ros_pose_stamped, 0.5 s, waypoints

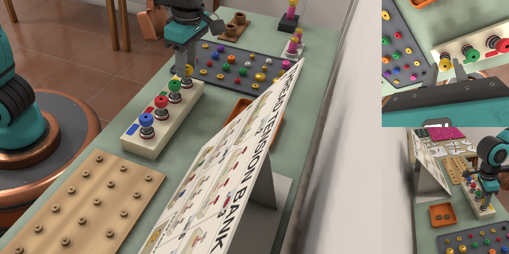R 596 271 84, 0 0 -100, 23 -97 0, 37. Camera 1079 -226 536, -50 54 -68, 72 70 2
pose: {position: {x: 0.5958, y: 0.2709, z: 0.0842}, orientation: {x: -0.993, y: -0.116, z: 0.002, w: 0.002}}
gripper: {position: 0.0369}

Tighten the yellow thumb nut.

pose: {position: {x: 0.5954, y: 0.2713, z: 0.0840}, orientation: {x: -1.000, y: 0.011, z: 0.001, w: -0.001}}
gripper: {position: 0.0208}
